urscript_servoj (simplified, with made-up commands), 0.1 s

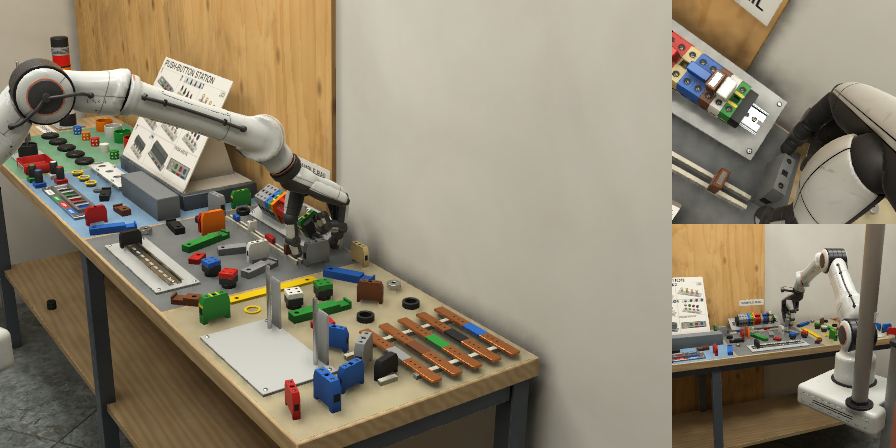R joints 32 41 72 1 36 -25, 752 -375 824, 0 0 -100, 92 -39 0, 45, tips 21 21 177, 22 112 178, 9 62 106, -14 57 94, -31 56 85. Torso joints 379. Base. Camera -709 -1437 1532, 77 53 -34, 57 -82 0
servoj([0.5502, 0.7200, 1.2514, 0.0220, 0.6198, -0.4302])
rq_move(171)
set_thumb([0.021, 0.021, 0.177])
set_index([0.022, 0.112, 0.178])
set_middle([0.009, 0.062, 0.106])
set_ring([-0.014, 0.057, 0.094])
set_little([-0.031, 0.056, 0.085])
set_torso([0.379])
set_base([0.000, 0.000, 0.0000])

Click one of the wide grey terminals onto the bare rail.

servoj([0.5501, 0.7204, 1.2577, 0.0265, 0.6100, -0.4297])
set_index([0.021, 0.112, 0.179])
set_little([-0.030, 0.056, 0.085])
